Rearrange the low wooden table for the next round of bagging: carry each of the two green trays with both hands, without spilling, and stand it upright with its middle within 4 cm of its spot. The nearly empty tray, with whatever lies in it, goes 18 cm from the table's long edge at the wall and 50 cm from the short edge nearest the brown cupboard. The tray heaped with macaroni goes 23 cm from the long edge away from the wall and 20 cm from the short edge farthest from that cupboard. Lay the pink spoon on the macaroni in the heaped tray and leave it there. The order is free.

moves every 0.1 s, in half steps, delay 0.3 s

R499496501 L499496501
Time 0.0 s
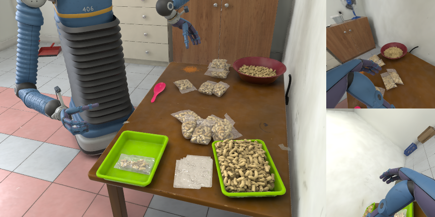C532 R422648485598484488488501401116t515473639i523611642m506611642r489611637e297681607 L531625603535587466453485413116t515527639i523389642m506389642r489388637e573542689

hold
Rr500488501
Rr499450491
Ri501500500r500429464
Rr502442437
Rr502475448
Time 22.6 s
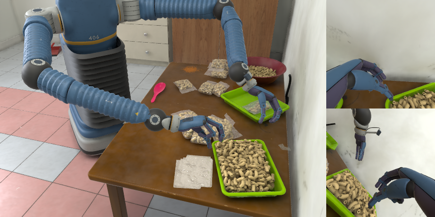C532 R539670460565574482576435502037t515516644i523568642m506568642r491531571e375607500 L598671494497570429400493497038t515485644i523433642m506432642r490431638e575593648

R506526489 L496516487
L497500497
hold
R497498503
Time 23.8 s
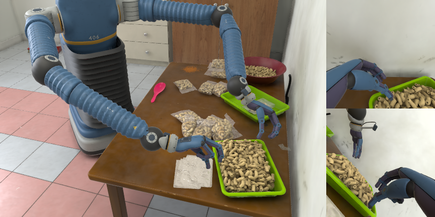C532 R537679445564574482576435500037t515516644i523568642m506568642r491531571e384607503 L595680482496571429400495501038t515485644i523433642m506432642r490431638e571598636

E499495
E496475
E492450
E490435
E491442
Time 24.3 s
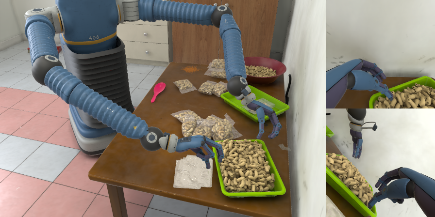C532 R537679445564574482576435500037t515516644i523568642m506568642r491531571e384607503 L595680482496571429400495501038t515485644i523433642m506432642r490431638e571598636

hold
hold
hold
hold
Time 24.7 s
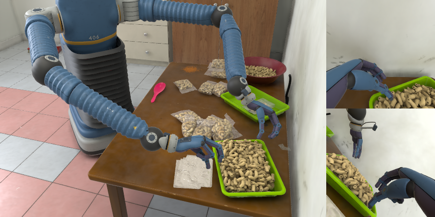C532 R537679445564574482576435500037t515516644i523568642m506568642r491531571e384607503 L595680482496571429400495501038t515485644i523433642m506432642r490431638e571598636

hold
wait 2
R507512499t499500500i500499500m500499500 L503510489t500497500i500502500m500503500r500503500
R517528494t500501500i500498500m500498500 L505524477i499501500m500501500r500505500
R523542494t500504500m500498499r500500499 L508538472t501489501i499505499m500502499
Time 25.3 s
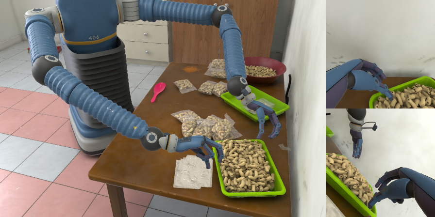C532 R537679445564574482576435500037t515516644i523568642m506568642r491531571e384607503 L595680482496571429400495501038t515485644i523433642m506432642r490431638e571598636

R520542494t500501500m500499500r501500500 L508542474t500498500i500502500m500502500e480530452
R513542498r500500501 L504540482t500499500i500500501m500500501r500501500
R503542500r500500501 L501542493t500491500i500504499m500503500
R499532501 L500534497t500501500i500501500m500501500
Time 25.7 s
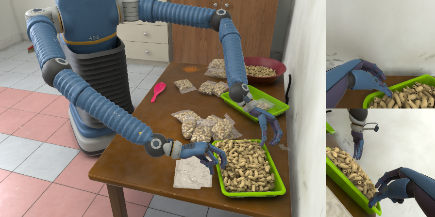C532 R541686443564575482576435499033t515518644i523566642m506566642r491531570e391611507 L596687477495571430400494501027t515478645i523436641m506434641r490436637e569602631

R499524501t500502500i500498500m500498500 L500522500t500501499i500503500m500504500r500502500
R499510501t500505500i500495500m500495500 L497512503i500502501m500504500r500505500
R499504504t500505500i500495500m500495500 L493504501t499500500i500504500m500505500r500505500
Rt500505500i500495500m500499500 L493500501i500504500m500505500r500505500
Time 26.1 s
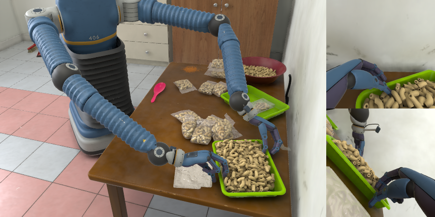C532 R542695443564574482576435500033t515517644i523566642m506566642r491531571e397619512 L597695475496571429400495501025t516477645i523438641m506436642r490437637e566607626

Rt500505500i500494500 L492500500i500504500m500505500r500505500
Rt500505500i500499500 L492498500i500504500m500505500r500505500
Rt500505499i500500499 L492496500i500504500m500505500r500505500
Rt500504500 L493494501i500499500m500505500r500505500
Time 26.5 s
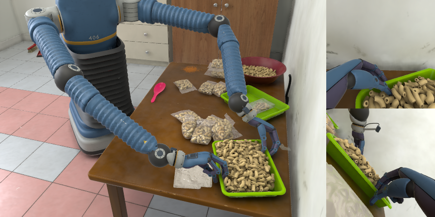C532 R542696443564574482576435500023t515524644i524561643m506563643r491531571e399621513 L596697475496571429400495501021t517479645i523442642m506443642r490443638e566608625

Rt500505499 L494494500i500499500m500505500r500505500
Rt500505500 Lm500505500r500505500
Rt500505500 L497494500m500505500r500505500
Rt500505499 Lm500505500r500505500
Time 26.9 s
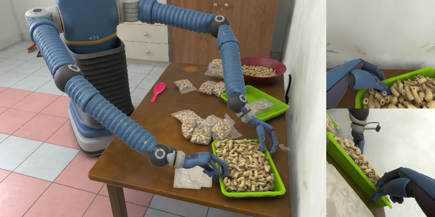C532 R542696443564574482576435499017t515530644i524561642m506563643r491531571e398621513 L595697475496571429400495501017t516479645i523443643m506449642r490450638e566608626

Rt500504500i499497500m500497499r500500499 Lm500505500r500504500
Rt501513499i499493498m500492497r500500496 Lt499493500i499505498m500502499r500498500
Rt502523497i498488496m499488495 Lt500483500i499510496m500503497r500498500
Rt502524496r500500496 Lt501475499i498514495m499506496
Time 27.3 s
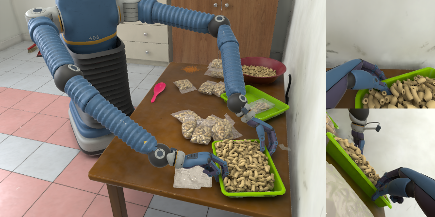C532 R542696443564574482576435499013t515534644i524561642m506563643r491531571e398621513 L595697475496571429400495501015t516479645i523442643m506455643r490456638e566608625

Rr500501496 Lt501477498i498514495r500501500
Rt502523496i499489496m500489495 Lt500479498m499507497
Rm500488495r500501497 Li498515494m500508496r500502500
Rt503523496i498488496r500501497 Lt500481497
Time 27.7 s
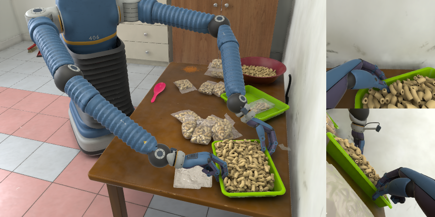C532 R542696443564574482576435500009t514536644i523559642m506561642r492532566e398621513 L594697475496571429400495500005t516470645i523444642m506455642r490455638e566608625

Lr500504498
Rr500501497
hold
Rt502524496r499501498
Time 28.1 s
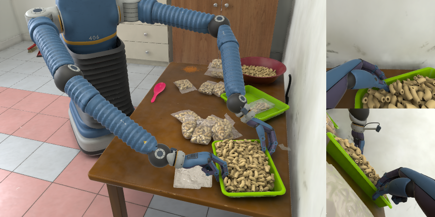C532 R542696443564574482576435500009t514537644i524559642m506561642r491533562e398621513 L594697475496571430400495500004t516469645i523444643m506455642r489456638e566608625

Rr499502498
hold
hold
hold
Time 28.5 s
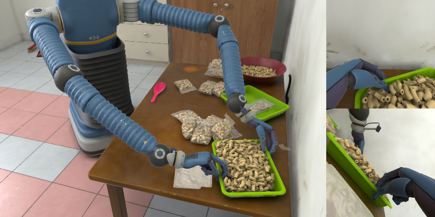C532 R542696443564574482576434500009t514537644i524559642m506561642r491535559e398621513 L595697475497571430400495500005t516469645i523444643m506455642r489457638e566608625

hold
hold
hold
hold
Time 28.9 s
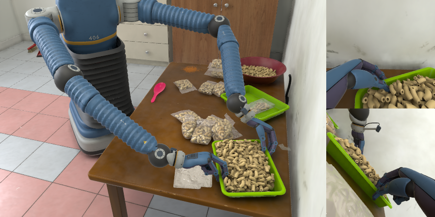C532 R542696443564574482576434500009t514537644i524559642m506561642r490536558e398621513 L595697475497571430400495500005t516469645i523444643m506455642r489457638e566608625

hold
hold
hold
hold
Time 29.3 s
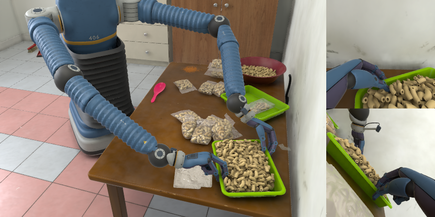C532 R542696443564574482576434500009t514537644i524560642m506561642r490536558e398621513 L595697475497571430400495500005t516469645i523444643m506455642r489457638e566608625

hold
hold
hold
hold
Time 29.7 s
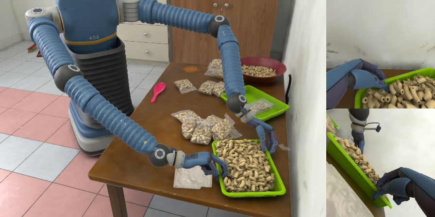C532 R542696443564574482576434500009t514537644i524560642m506561642r490536558e398621513 L595697475497571430400495500005t516469645i523444643m506455642r489457638e566608625

R497484503 L499484501
R497472503 L497472503
R496456501 L499454501t500480497i498516494m499509496r501504498
R494448503 L497446503e501478499
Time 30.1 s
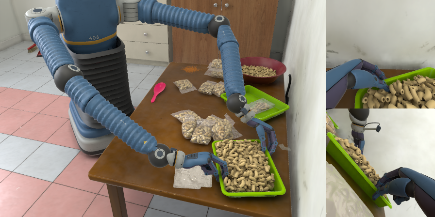C532 R542696443564574482576435500009t514537644i523559642m506561642r490536558e398621513 L595697475497571430400495500005t516469645i523444643m506455642r489457638e566608625

R496444501 L497442503499504501500
R497448503e508472500 L499444501
R497466503e514484506 L499464501
R496486501e517502508
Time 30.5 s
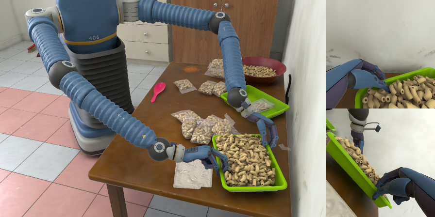C532 R542687443564574482576434500009t514537644i523559642m506561642r490536558e395615510 L594689475497571430400495500005t516470645i524444643m506455643r490457638e567604627

hold
hold
Lt500479497i497517493m500510495r500503498
L497488503
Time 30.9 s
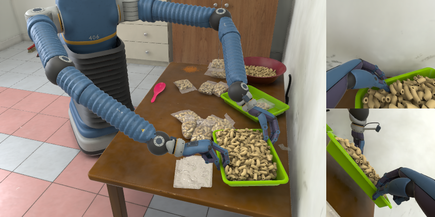C532 R542683443564574482576435500009t514537644i523559642m506561642r490536558e394610508 L595683475496571430400495501005t517470645i524444643m505455643r490457638e568600628

R496494504 L497492503
L496490504
R497494503 L494488503
R497492503
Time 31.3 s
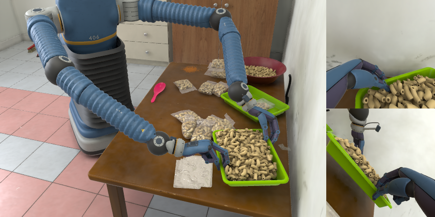C532 R542682443564574482576434500009t514537644i523559642m506561642r490536558e394609508 L595683475496571429400495501004t517469645i524444643m506455643r490457638e568600628

hold
L499492501
hold
hold
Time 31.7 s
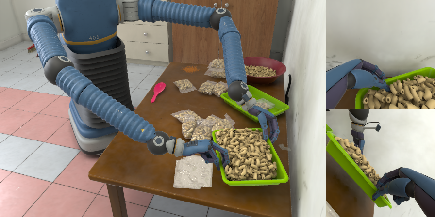C532 R542682443564574482576434500009t514537644i523559642m506561642r490536558e393609508 L594682475496571429400495501004t517469645i524444643m506455643r490457638e568600629

hold
hold
hold
hold
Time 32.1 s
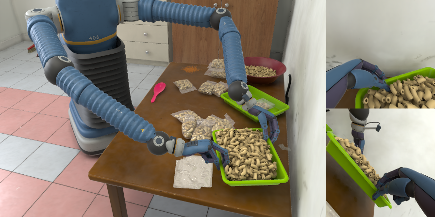C532 R542682443564574482576434500009t514537644i523559642m506561642r490536558e393609508 L594682475496571430400495501004t517469645i524444643m506455643r490457638e568600629

hold
hold
hold
hold
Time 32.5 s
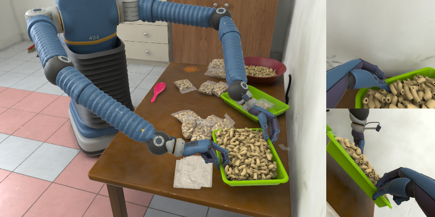C532 R542682443564574482576434500009t514537644i523559642m506561642r490536558e393609508 L594682475496571430400495501004t517469645i524444643m506455643r490457638e568600629

hold
hold
hold
hold
hold
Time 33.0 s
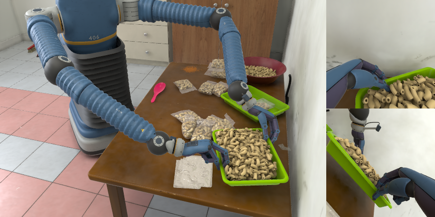C532 R542682443564574482576434500009t514537644i523559642m506561642r490536558e393609508 L594682475496571430400495501004t517469645i524444643m506455643r490457638e568600629

hold
hold
hold
hold
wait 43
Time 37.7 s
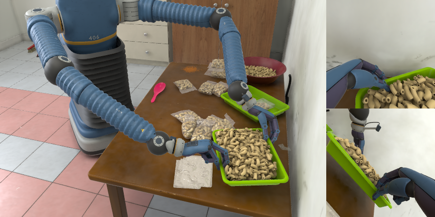C532 R542682443564574482576434500009t514537644i523559642m506561642r490536558e393609508 L594682475496571430400495501004t517469645i524444643m506455643r490457638e568600629

hold
hold
hold
hold
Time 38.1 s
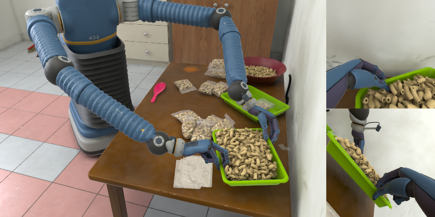C532 R542682443564574482576434500009t514537644i523559642m506561642r490536558e393609508 L594682475496571430400495501004t517469645i524444643m506455643r490457638e568600629

hold
hold
hold
hold
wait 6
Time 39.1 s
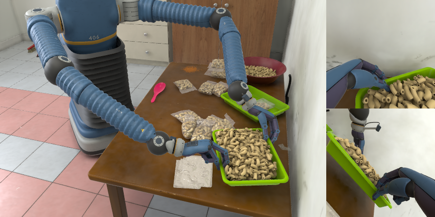C532 R542682443564574482576434500009t514537644i523559642m506561642r490536558e393609508 L594682475496571430400495501004t517469645i524444643m506455643r490457638e568600629

R489482506 L489480503
R480468509 L479466507
R468456510 L466452512
R456456516 L455450515
R437460522 L438456520
R421464526 L422462525t499478497i497518493e506488514
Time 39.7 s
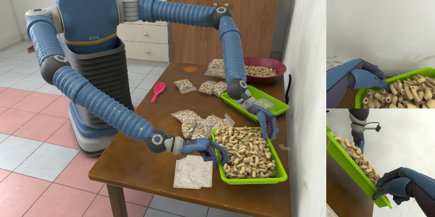C532 R541679443564574482576434500009t514537644i523559642m506561642r490536558e389607506 L593680476496571430400495501004t517469645i524444643m506455643r490457638e569598630

R407476532 L407470529e504490510
R399486535 L397480534e503498508
R391494536 L391490536e501506504
R391496536 L391492536e500506500
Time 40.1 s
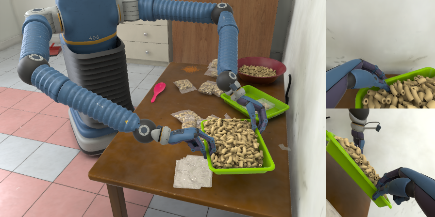C532 R528671448564574481576435500009t514537644i523559642m506561642r490536558e369604498 L580671480496571429400495501004t517469645i524444643m506455643r490457638e571594635

R391500539 L393494535
R393498538 L394494536
R393498538 L391494536
R393498538 L393496535e493506479
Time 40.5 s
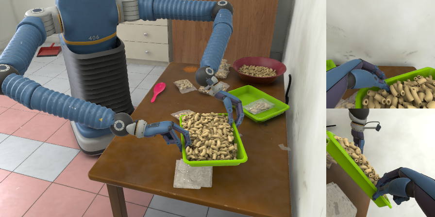C532 R507669455564574481576435500009t514537644i523559642m506561642r490536558e341612495 L558670488496571429400495500004t517468645i524444644m506455643r490457637e572593637

R390500538 L393496535e491506475
R391500536 L391496536e488512469
R393506538 L391502536e487514465
R397514536 L397510534e484518459
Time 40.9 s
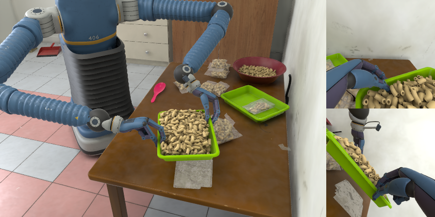C532 R484669464564574481576434500009t514537644i523559642m506561642r490536558e315620498 L536669496496571429400495501004t517468645i524444644m506455643r490457637e571594636

R410536532 L411532528e481532456
R430564526 L430560523e481546459
R458578517 L456574516e483554469
R480576509 L480572509e486546478
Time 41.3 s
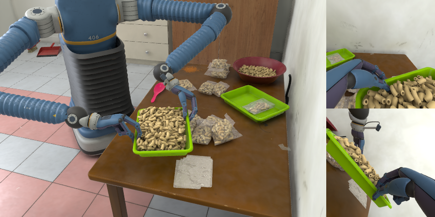C532 R462670472564574481575434500009t514537644i523559642m506561642r490536558e292623505 L513671504496571429400495501004t517468645i524444644m506455643r490457637e568595629

R496564504 L494560503
R499554504 L499550501
R500540503 L499536501
R500526503 L499524501
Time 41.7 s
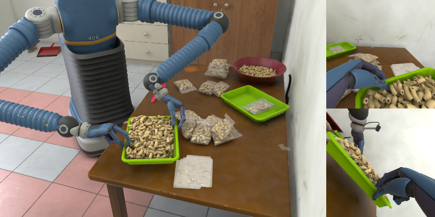C532 R451685475565574482575434499009t514537644i523559642m506561642r490536558e284630510 L503686508496571430400495501003t517468645i524444644m506455643r490457637e565604622

R500514503 L500510503
hold
hold
hold
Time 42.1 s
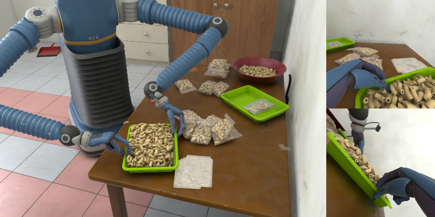C532 R451695475565574482575434499009t514537644i523559642m506561642r490536558e286635511 L503695508496571430400495501003t517468645i524444644m506455643r490457637e564610621

hold
L500496500
L501498501
L501500501
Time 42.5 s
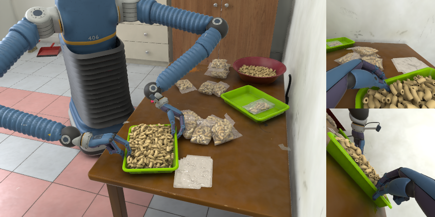C532 R451696476565574482575434499009t514537644i523559642m506561642r490536558e286636512 L503696508496571430400495501004t517468645i524444644m506455643r490457637e564610621

L501500501
hold
hold
hold
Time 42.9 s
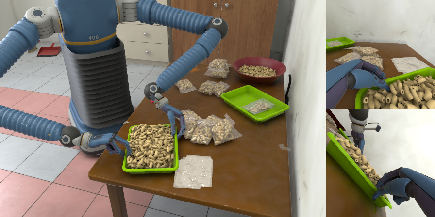C532 R451696476565574482575434499009t514537644i523559642m506561642r490536558e286636512 L503697508496571430400495501003t517468645i524444644m506455643r490457637e564610621

hold
hold
hold
hold
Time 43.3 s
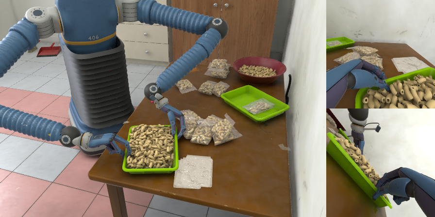C532 R451696476564574482575434499009t514537643i523559643m506561642r490536558e286636512 L503697508496571430400495501003t517469645i524444644m506455643r490457637e564611621

hold
hold
R501496501t503523496 L500496500500500500500t499479497i497517493m499509495r500502499
Rt502511499i499493497m500492497r501498503 Lt498488499i498511495m499502497r500496500
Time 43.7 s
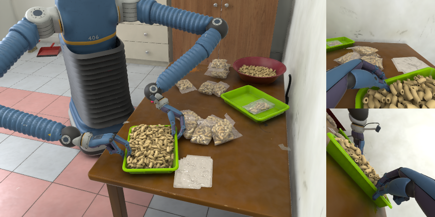C532 R451696476564574482575434499009t514537643i523559643m506561642r490536558e286636512 L503697508496571430400495501003t517469645i524444644m506455643r490457637e564611621

Rt501493501i500501499m500500499r501498506 Lt498502500i499500498m500491500r500486500
Rt501482501i500506500m500505500r501497510 Lt498510499i500494498m500486500r499482500
Rt500481500i500507500r500499507 Lt497512499i500494498m500484499r500486500
Rm500504500r500498506 Lt497510499i500495499m500490499r500490500
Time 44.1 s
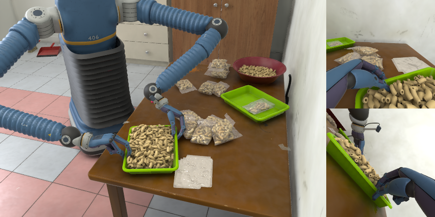C532 R451696476564574482575434499010t514535644i523559642m507561642r491534559e286636512 L503697508497571430400496500005t517469645i523444644m506454643r490454637e563611620

Rt500496500 Lt498507500m500496500r501493500
Li500500501
hold
hold
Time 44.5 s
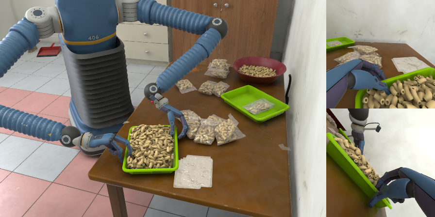C532 R451696476564574482576434499034t515517644i523566642m506566642r492532569e286636511 L503697508496571430400495501027t515479644i523437641m506438642r489436637e563611621

Lr500501500
L503498503t500500499
Ri500499500 L506498503499500501500t500499500r500502500
L507496501t500499500r499502500
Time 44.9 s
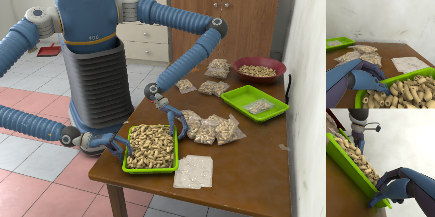C532 R451696476564574482576435499035t515517644i524566642m506566642r492531570e286636511 L503697508496571430400495501030t514483645i523437642m506437642r490433637e563611621

R500494500 L507494501
L507494501t500499500
R499490501 L507490501t500498500r500501500
R499478501 L506478500
